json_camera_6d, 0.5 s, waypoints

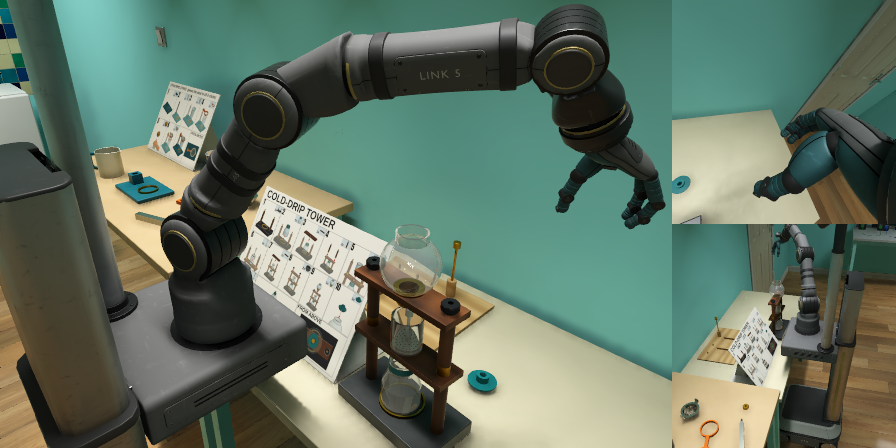R 311 -17 572, -5 72 70, 98 16 -10, 64, tips 13 1 105, 17 77 106, 3 77 105. Base. Camera 708, -1 -90 -44
{"arm": {"position": [0.311, -0.017, 0.572], "rotation": [0.179, -0.680, 0.711, 0.983, 0.160, -0.095], "gripper": 0.064, "thumb": [0.013, 0.001, 0.105], "index": [0.017, 0.077, 0.106], "middle": [0.003, 0.077, 0.105]}, "base": [0.000, 0.000, 0.000]}

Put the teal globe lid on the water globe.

{"arm": {"position": [0.312, 0.064, 0.699], "rotation": [0.722, -0.498, 0.481, 0.682, 0.393, -0.617], "gripper": 0.064, "thumb": [0.013, 0.001, 0.105], "index": [0.017, 0.078, 0.106], "middle": [0.003, 0.077, 0.105]}, "base": [0.000, 0.000, 0.000]}
